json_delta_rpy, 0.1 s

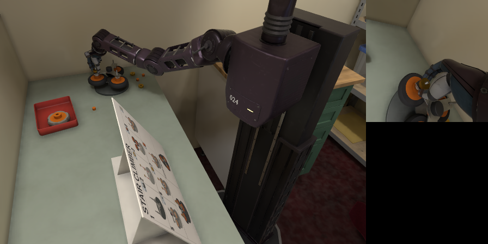R 268 -755 104, -1 1 -100, 13 -99 -1, 27, tips 12 20 104, 20 59 105, 5 61 105, -8 33 51, -18 33 46. Base. Camera 629 372 746, -47 -60 -65, -80 61 2

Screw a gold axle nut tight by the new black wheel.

{"arm": {"position": {"x": 0.4, "y": -0.4, "z": -0.5}, "rotation": {"roll": -0.4, "pitch": 0.1, "yaw": 8.6}, "grip": 0.27}}
